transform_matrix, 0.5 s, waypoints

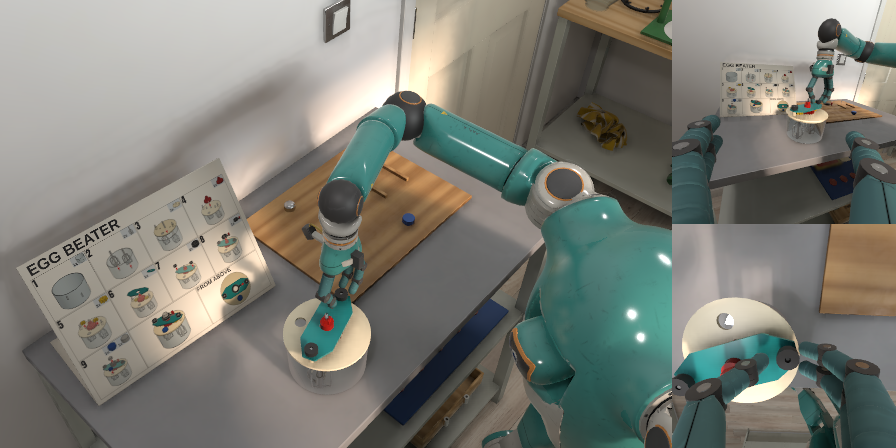R 456 -198 144, 0 0 -100, -71 -71 0, 31, tips 0 -25 146, 12 23 147, -12 23 147. L 454 196 197, 36 -93 -7, -93 -37 0, 126, tips 0 75 145, 12 -74 147, -12 -74 147. Base. Camera 574 609 1170, -9 -69 -72, -99 14 0
right matrix: 0.708 -0.706 -0.002 0.456 -0.706 -0.708 0.003 -0.198 -0.003 -0.001 -1.000 0.144; gripper: 0.031; thumb: 0.000 -0.025 0.146; index: 0.012 0.023 0.147; middle: -0.012 0.023 0.147
left matrix: 0.024 -0.931 0.365 0.454 -0.065 -0.365 -0.929 0.196 0.998 -0.002 -0.070 0.197; gripper: 0.126; thumb: 0.000 0.075 0.145; index: 0.012 -0.074 0.147; middle: -0.012 -0.074 0.147
base: 0.000 0.000 0.000

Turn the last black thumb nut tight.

right matrix: 0.954 0.300 0.002 0.452 0.300 -0.954 0.004 -0.197 0.003 -0.003 -1.000 0.145; thumb: 0.000 -0.024 0.146; index: 0.012 0.024 0.146
